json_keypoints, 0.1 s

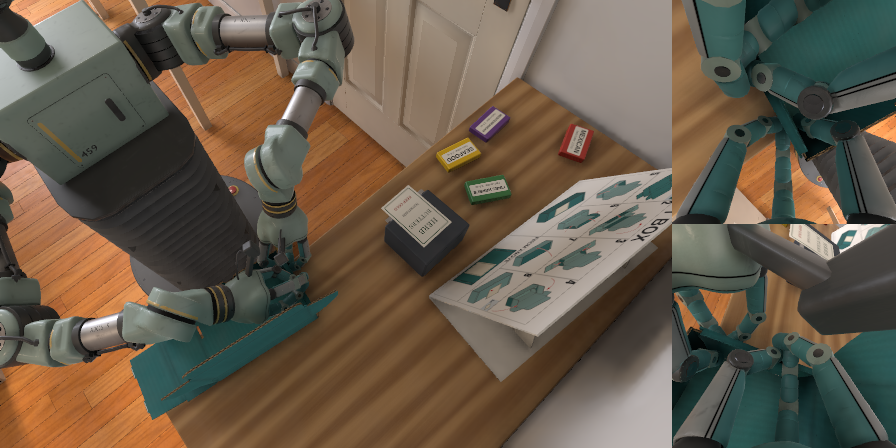R 610 114 69, 20 77 -60, 97 -22 5, 5, tips 0 -3 144, 11 -12 144, 12 1 138. L 542 126 31, 23 -27 -94, -12 -96 24, 10, tips 0 20 147, 8 -5 147, -7 -6 146. Base. Camera 854 57 804, -37 23 -90, 65 76 -7
{"right": {"points": [585.8, 21.2, 141.3, 598.1, 116.9, 68.8, 622.4, 111.4, 70.0], "thumb": [0.0, -2.7, 144.0], "index": [10.7, -12.3, 144.5], "middle": [12.3, 1.5, 137.7]}, "left": {"points": [514.5, 157.7, 142.8, 540.5, 111.3, 34.2, 544.3, 140.1, 26.9], "thumb": [0.0, 20.4, 146.9], "index": [7.7, -4.9, 146.6], "middle": [-7.3, -6.0, 146.1]}, "base": [0.0, 0.0, 0.000]}

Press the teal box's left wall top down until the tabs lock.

{"right": {"points": [588.0, 19.1, 122.8, 582.9, 117.6, 48.5, 640.4, 104.5, 50.6], "thumb": [0.0, 18.2, 128.3], "index": [-28.3, -16.2, 115.8], "middle": [25.6, -15.1, 121.1]}, "left": {"points": [515.3, 158.2, 142.1, 541.4, 112.5, 33.3, 544.9, 139.9, 26.4], "thumb": [0.0, 18.4, 146.0], "index": [7.6, -3.9, 146.3], "middle": [-8.1, -4.9, 146.0]}, "base": [-0.1, 0.1, 0.001]}
